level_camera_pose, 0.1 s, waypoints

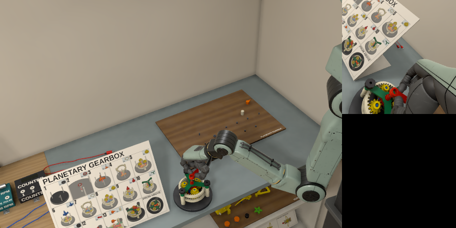R 4 1158 1015, -3 100 -3, -75 -1 66, 2, tips 22 40 128, 25 69 131, 8 54 76, -13 51 67. Base. Camera 1271, -5 64 77, 100 8 0
R501790504497600497425499566002t500500500i500500500m500500500r500500500 B500500500

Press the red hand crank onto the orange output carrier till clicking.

R501790504498600499427499568000t501504498i501496498
